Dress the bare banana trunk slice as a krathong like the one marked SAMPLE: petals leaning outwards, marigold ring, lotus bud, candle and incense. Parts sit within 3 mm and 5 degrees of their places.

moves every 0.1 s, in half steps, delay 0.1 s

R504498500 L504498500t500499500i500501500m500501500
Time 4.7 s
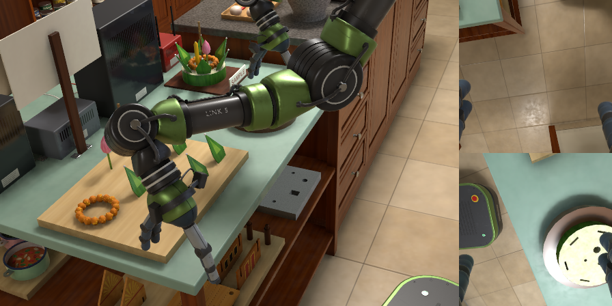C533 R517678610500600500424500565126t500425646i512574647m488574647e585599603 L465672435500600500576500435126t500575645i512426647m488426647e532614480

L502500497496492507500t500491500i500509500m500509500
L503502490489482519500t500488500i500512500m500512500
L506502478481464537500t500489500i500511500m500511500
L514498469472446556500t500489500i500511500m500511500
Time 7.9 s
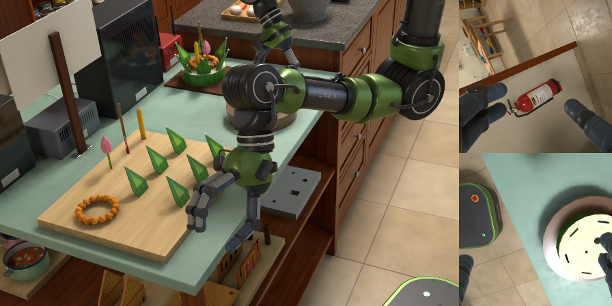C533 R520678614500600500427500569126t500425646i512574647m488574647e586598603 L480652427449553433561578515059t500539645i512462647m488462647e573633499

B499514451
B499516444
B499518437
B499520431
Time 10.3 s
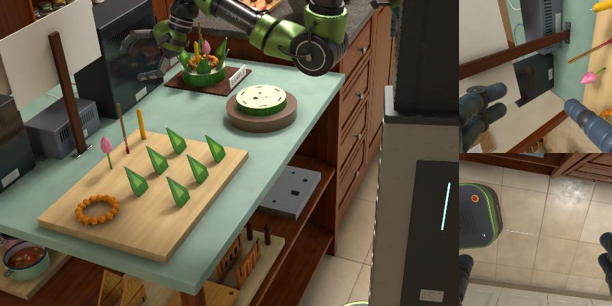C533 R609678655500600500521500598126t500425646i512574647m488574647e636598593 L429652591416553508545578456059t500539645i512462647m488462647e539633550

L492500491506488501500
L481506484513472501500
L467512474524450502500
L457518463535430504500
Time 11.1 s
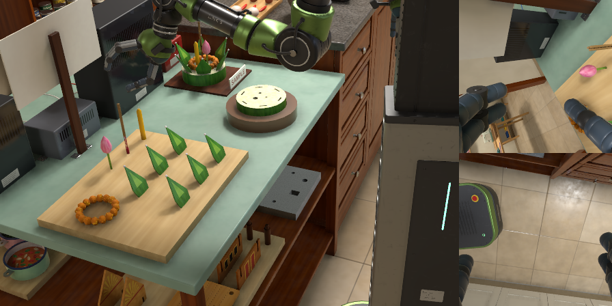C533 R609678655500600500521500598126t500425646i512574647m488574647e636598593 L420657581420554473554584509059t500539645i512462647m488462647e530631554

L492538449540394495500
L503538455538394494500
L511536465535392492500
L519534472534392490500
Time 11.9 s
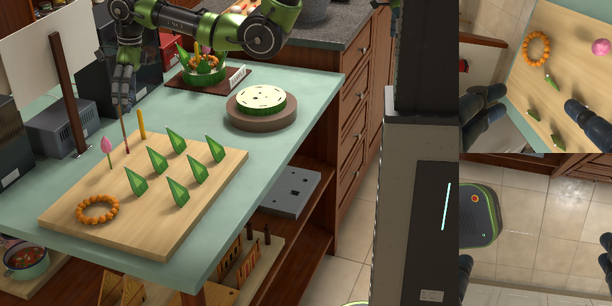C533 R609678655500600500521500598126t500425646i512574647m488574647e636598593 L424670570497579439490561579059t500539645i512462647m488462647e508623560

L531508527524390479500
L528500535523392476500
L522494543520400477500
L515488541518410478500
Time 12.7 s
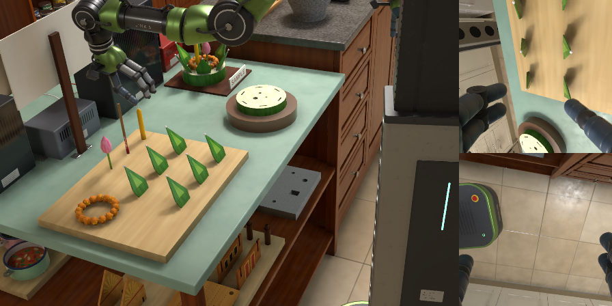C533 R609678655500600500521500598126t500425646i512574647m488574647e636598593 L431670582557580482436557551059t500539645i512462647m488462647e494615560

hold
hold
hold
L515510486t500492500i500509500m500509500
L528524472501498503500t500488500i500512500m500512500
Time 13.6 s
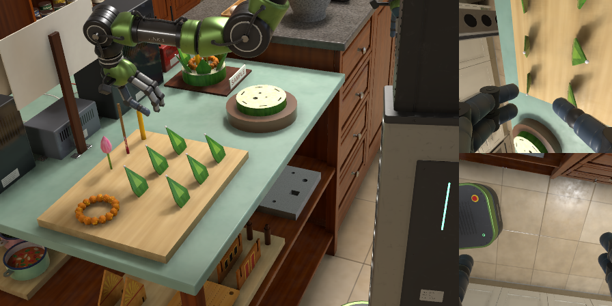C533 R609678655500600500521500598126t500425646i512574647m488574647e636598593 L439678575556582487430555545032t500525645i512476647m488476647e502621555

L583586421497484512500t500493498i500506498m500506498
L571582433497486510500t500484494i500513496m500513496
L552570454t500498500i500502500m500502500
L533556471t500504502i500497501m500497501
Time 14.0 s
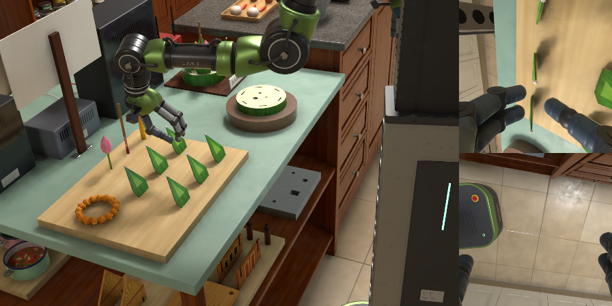C533 R609678655500600500521500598126t500425646i512574647m488574647e636598593 L452692562552585491423551538012t500514642i512485644m488485644e520629549

L518536485i500493503m500493503
Lt500505502
hold
hold
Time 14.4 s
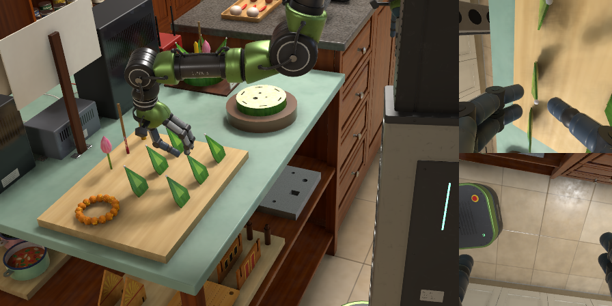C533 R609678655500600500521500598126t500425646i512574647m488574647e636598593 L455698560552585491422551537025t500521645i512479647m488479647e525630548

hold
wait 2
L500498500
hold
L500498500
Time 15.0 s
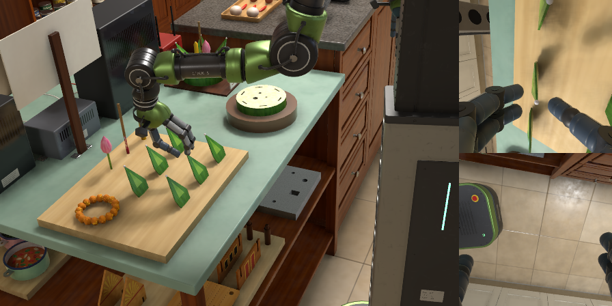C533 R609678655500600500521500598126t500425646i512574647m488574647e636598593 L455698560552585491422551537025t500522645i512479647m488479647e525630548

hold
hold
L509514496t500495500i500505500m500505500
L520530493
L533548491t500498500i500502500m500502500
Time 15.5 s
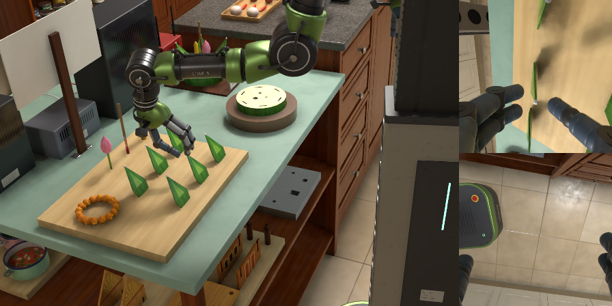C533 R609678655500600500521500598126t500425646i512574647m488574647e636598593 L455699560552585491422551537022t500520645i512481647m488481647e525630548

L538556490t500496499i500504499m500504499
L537556492t500499500i500501500m500501500
L530548492501502503500t500496499i500504499m500504499
L519530495t500493497i500506498m500506498
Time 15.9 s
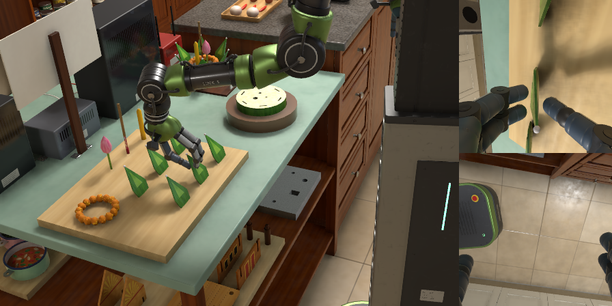C533 R609678655500600500521500598126t500425646i512574647m488574647e636598593 L461709559552585491422551537015t500516645i512484647m488484647e529631547

Lt500501500i500500501m500500501
Li500498500m500498500
Lt500501502i500502501m500502501
Lt500498501i500505500m500505500
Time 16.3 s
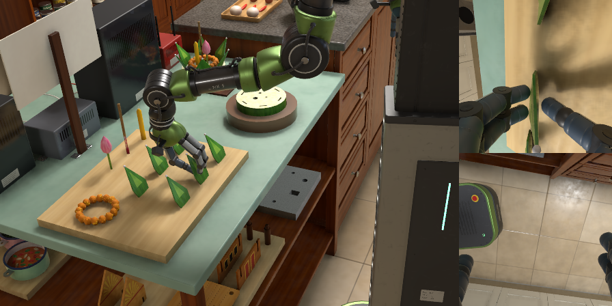C533 R609678655500600500521500598126t500425646i512574647m488574647e636598593 L462712559551586491422550538013t500516645i512485646m488485646e530631547

Li500504500m500504500
Lt500496500i500505500m500505500
Lt500496500i500500499m500500499
Lt500496500m500499500
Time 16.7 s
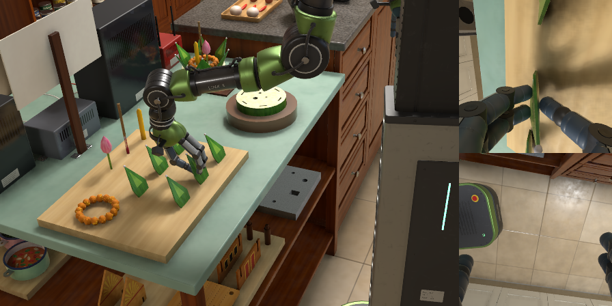C533 R609678655500600500521500598126t500425646i512574647m488574647e636598593 L463711559551586491422550538006t500512645i512489647m488489647e530632547

Lt500499499i500503499m500503499
Lt500495497i500508498m500508498
Lt500491495i500512496m500512496
Lt500489495i500512496
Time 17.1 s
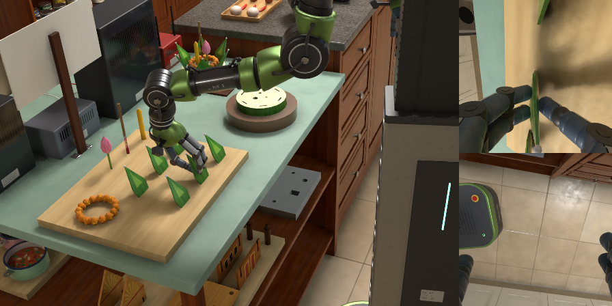C533 R609678655500600500521500598126t500425646i512574647m488574647e636598593 L462711559551586491422550538004t500511645i512489647m488490647e530632547

hold
L499492497i500510496m500510496
L499484497
L501472498
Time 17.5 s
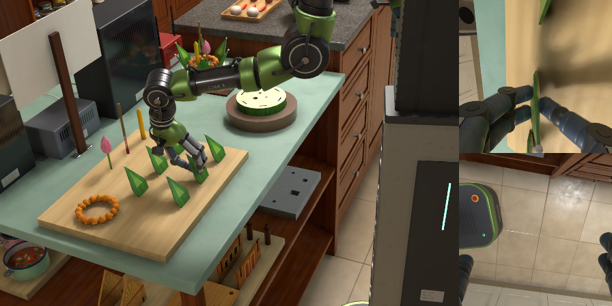C533 R609678655500600500521500598126t500425646i512574647m488574647e636598593 L463711559551586491422550538003t500510645i512490647m488491647e530632547

L501464498
L501464498
L501468498
L504480498
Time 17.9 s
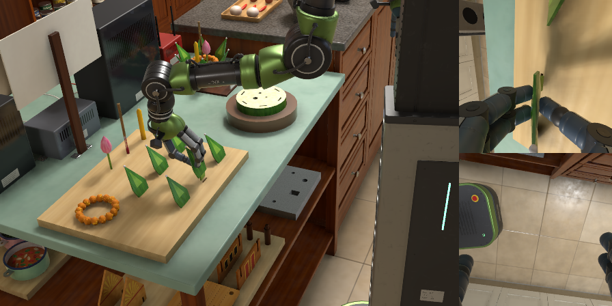C533 R609678655500600500521500598126t500425646i512574647m488574647e636598593 L462705559551586491422550538003t500510644i512490647m488491647e532632547

hold
hold
hold
L508484507
L516470521500504500500
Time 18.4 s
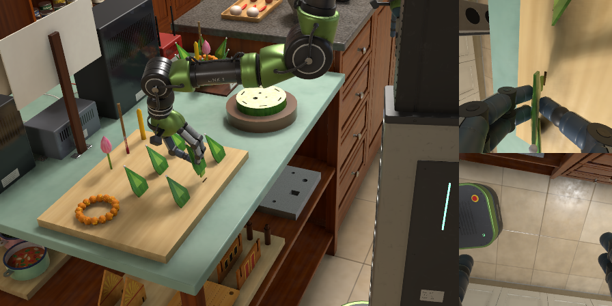C533 R609678655500600500521500598126t500425646i512574647m488574647e636598593 L462704559551586491422550538003t500510644i512490647m488491647e532632547

L533460551498518499500
L552458581498536499500
L568462609498560499500
L580470625499578497500
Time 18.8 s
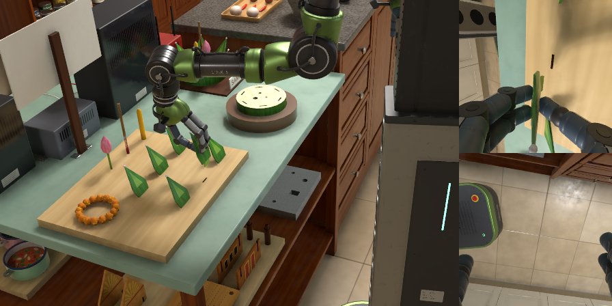C533 R609678655500600500521500598126t500425646i512574647m488574647e636598593 L467699566550586486426551544003t500510644i512490647m488491647e536632547

L583476632498588496500
L586482635498592496500
L586484635499594497500
L587484636499594497500
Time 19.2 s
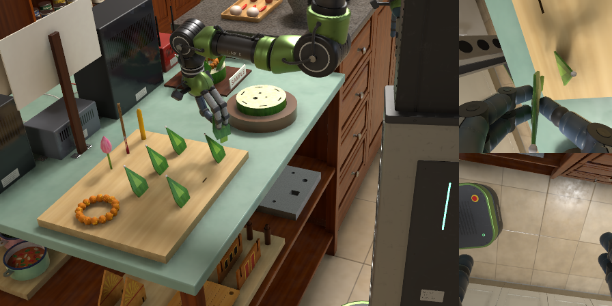C533 R609678655500600500521500598126t500425646i512574647m488574647e636598593 L480694587538584462454553572003t500510644i512490647m488491647e540633550

L588484635501594498500
L591486634501594498500
L591486634502594497500
L591486634500594496500
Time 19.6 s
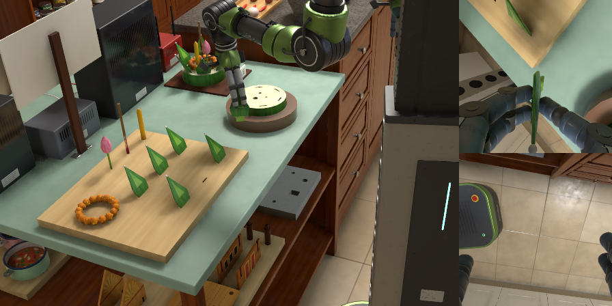C533 R609678655500600500521500598126t500425646i512574647m488574647e636598593 L493692609513584447499554584003t500510644i512490647m488491647e540632555

L588484635500594496500
L588484632500592496500
L589486630500592496500
L586488626502586497500
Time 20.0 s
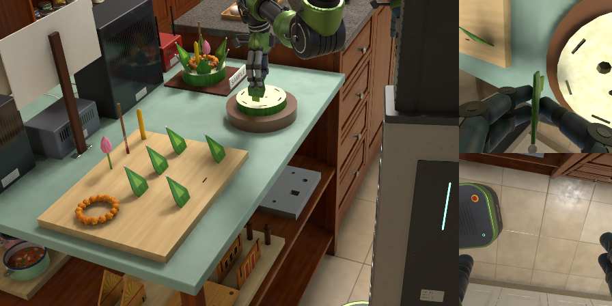C533 R609678655500600500521500598126t500425646i512574647m488574647e636598593 L508690631485583447543554572003t500510644i512490647m488491647e539630567

L577494614501568498500
L565504595501544498500
L545516566501524498500
L526524538
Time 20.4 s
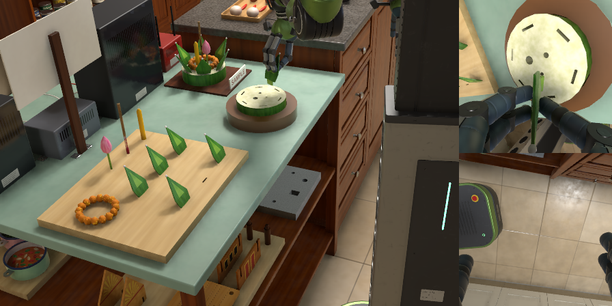C533 R609678656500600500521500598126t500425646i512574647m488574647e636598592 L520689651465583457570554548003t500510644i512490647m488491647e541626581

L512520516
hold
hold
hold
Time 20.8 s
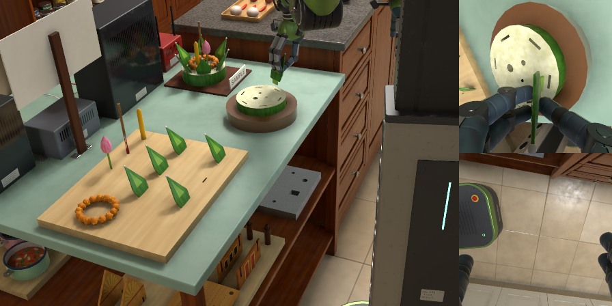C533 R609678656500600500521500598126t500425646i512574647m488574647e636599592 L523693657464584459572553544003t500510644i512490647m488491647e542623586

hold
hold
L506496494
L509494492
L510494490499502502500
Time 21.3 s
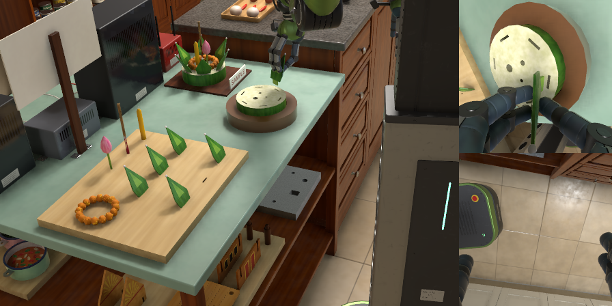C533 R609678656500600500521500598126t500425646i512574647m488574647e636598592 L524693656464584459572553545003t500510644i512490647m488491647e542624586

L507496492
hold
hold
hold
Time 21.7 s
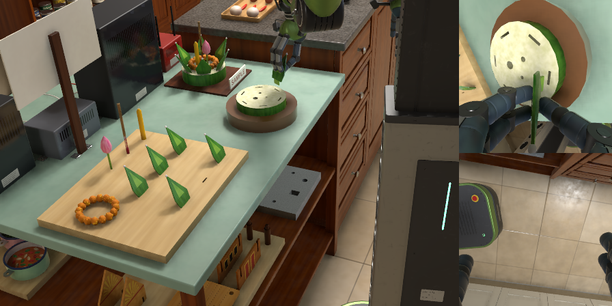C533 R609678655500600500521500598126t500425646i512574647m488574647e636598592 L524692656463583459572554544003t500510644i512490647m488491647e543624585

hold
L502498497
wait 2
L502500497
L502504497
L502510497500498500500
L502512497t500490496i500511495
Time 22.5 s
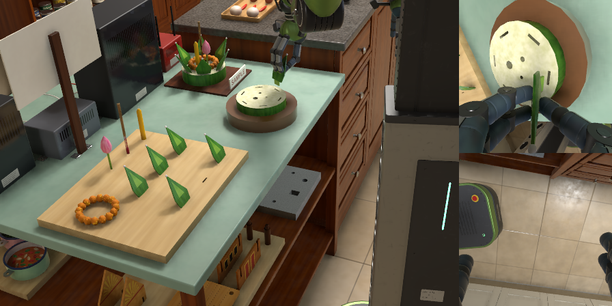C533 R609678655500600500521500598126t500425646i512574647m488574647e636598592 L525693655463583459572554544003t500510644i512490647m488491647e543624585

L502512497
L502512497
L501512498
L501512498
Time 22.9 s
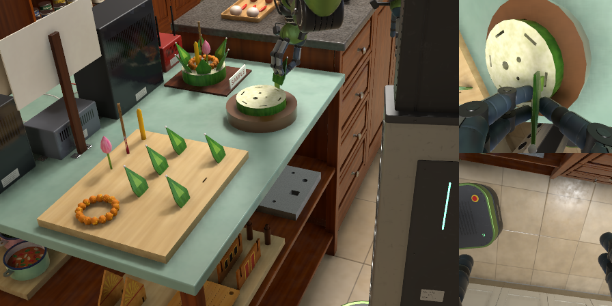C533 R609678655500600500521500598126t500425646i512574647m488574647e636598592 L525695655463583458572554544003t500510644i512490647m488491647e543624586

L501512498
L501510498
L501510498
L502510497
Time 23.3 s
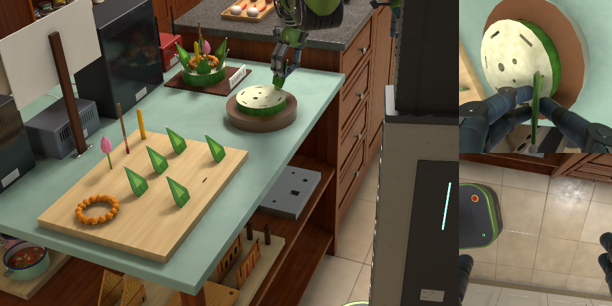C533 R609678655500600500521500598126t500425646i512574647m488574647e636598592 L525698655463583458572554544003t500510644i512490647m488491647e543623586

L502512497
L501512498
L501510498
L501506498
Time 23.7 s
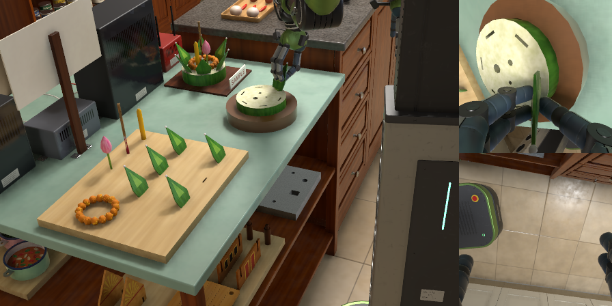C533 R609678655500600500521500598126t500425646i512574647m488574647e636598592 L525700655463583458572554544003t500510644i512490647m488491647e542623587

hold
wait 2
Lt500493497i500508497m500507497
Lt500498499i500502499m500502499
Lt500501500i500499500m500499500
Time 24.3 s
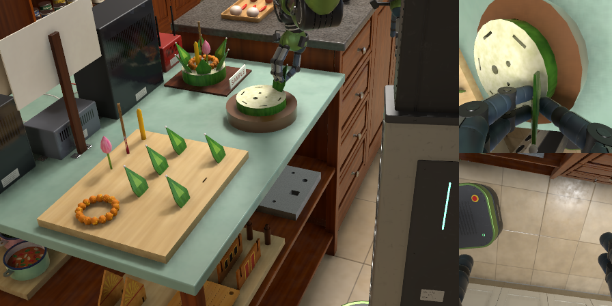C533 R609678655500600500521500598126t500425646i512574647m488574647e636598592 L525701655463583459572554544003t500510644i512490647m488491647e542623587

Lt500502500i500498500m500498500
Lt500503500i500497500m500496500
Lt500504500i500496500m500496500
hold
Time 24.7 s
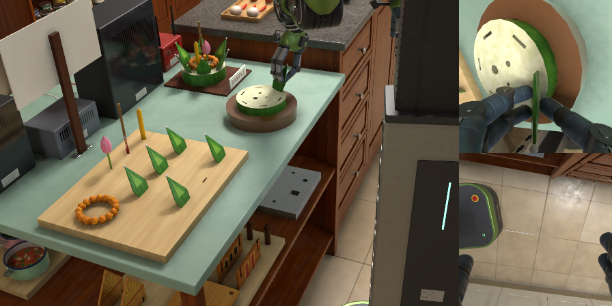C533 R609678655500600500521500598126t500425646i512574647m488574647e636598592 L525701655463583459572554544008t500513645i512488647m488488647e542623587

Li500497500m500497500
L503494499t500504501i500495500m500495500
L511476509t500506501i500494500m500493500
L521452519
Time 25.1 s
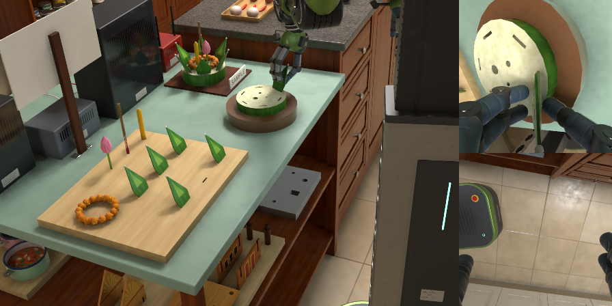C533 R609678655500600500521500598126t500425646i512574647m488574647e636598592 L525701656463583458572554544017t500517645i512483647m488484647e543623587

L536418537
L545394547500498500500
L546386548500494500500
L538396538500488500500
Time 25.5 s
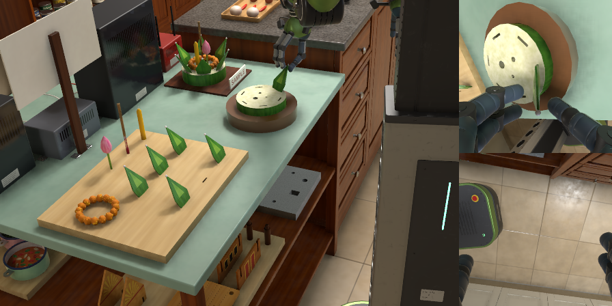C533 R609678655500600500521500598126t500425646i512574647m488574647e636598592 L530687662464583459572553545025t500522646i512479647m488479647e544621592

L519418518500484500500
L495440497500482500500
L462460466499474502500
L432474442499466502500
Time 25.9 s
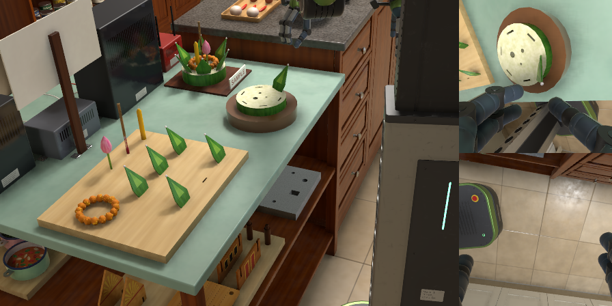C533 R609678656500600500521500598126t500425646i512574647m488574647e636598592 L533675666467584456568553550026t500522646i512479647m488479647e545619594

L403484416501454503500
L384490400501444503500
L373496389501440503500
L370498385500438504500
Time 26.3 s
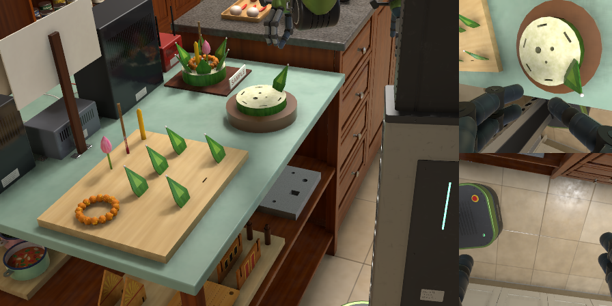C533 R609678655500600500521500598126t500425646i512574647m488574647e636599592 L519672654477584450554553565026t500522646i512479647m488479647e539624585

L370498385500438504500
L370498385500438504500
L370498385500438504500
L368498384500438504500
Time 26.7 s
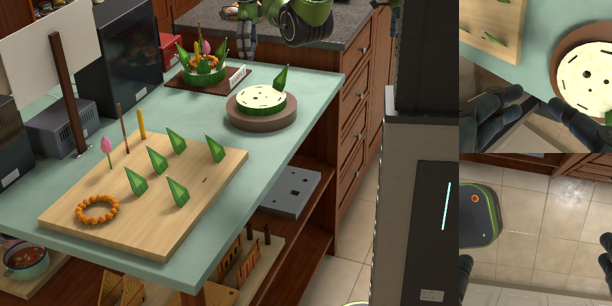C533 R609678655500600500521500598126t500425646i512574647m488574647e636598592 L497672635496584445526554580026t500522646i512479647m488479647e533627574

L368498384500438504500
L368498384501438503500
L369498382501438503500
L369498382501438503500
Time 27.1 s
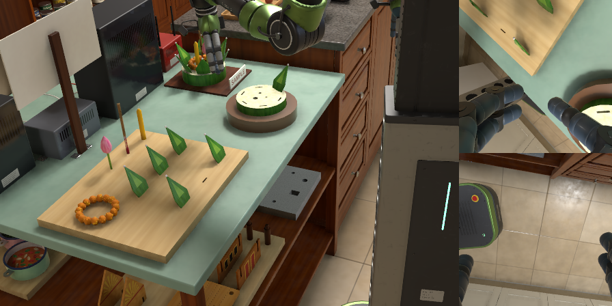C533 R609678655500600500521500598126t500425646i512574647m488574647e636598592 L476672617514584448495554584026t500522646i512479647m488479647e526628568

L368498384500438504500
L368498384501438505500
L367498383501438505500
L371502383501440505500
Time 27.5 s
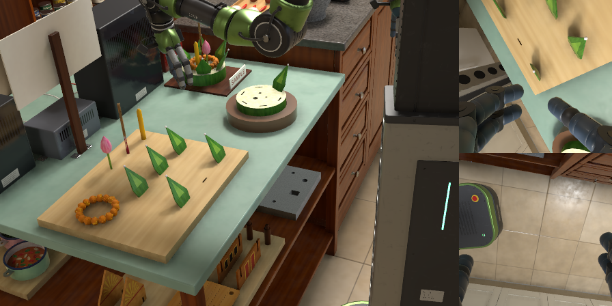C533 R609678655500600500521500598126t500425646i512574647m488574647e636598593 L451672596533585458461553575026t500522646i512479647m488479647e513625563

L382514392500444504500
L401528408501450503500
L428546433501460503500
L452564456501470503500
